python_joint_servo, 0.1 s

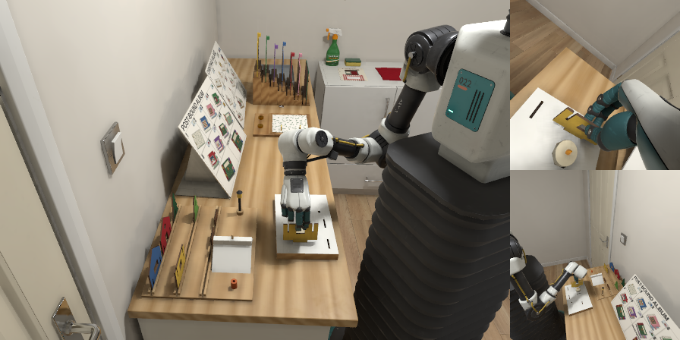R joints -6 14 123 49 -93 -49, 338 -167 92, -1 5 -100, 40 92 4, 0, tips 15 40 124, 24 54 125, 6 54 125, -10 42 56, -22 42 51. Torso joints 457. Base. Camera 748 494 810, -31 -76 -57, -92 38 0
arm.servo_j([-0.101, 0.246, 2.143, 0.860, -1.628, -0.850])
arm.gripper.move(0.000)
arm.move_thumb(0.015, 0.040, 0.124)
arm.move_index(0.024, 0.054, 0.125)
arm.move_middle(0.006, 0.054, 0.125)
arm.move_ring(-0.010, 0.042, 0.056)
arm.move_little(-0.022, 0.042, 0.051)
torso.move(0.457)
base.move(0.000, 0.000, 0.000)

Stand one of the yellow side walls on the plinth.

arm.servo_j([-0.104, 0.245, 2.138, 0.858, -1.622, -0.857])
arm.move_thumb(0.016, 0.054, 0.119)
arm.move_index(0.023, 0.047, 0.122)
arm.move_middle(0.006, 0.048, 0.122)
arm.move_ring(-0.011, 0.043, 0.056)
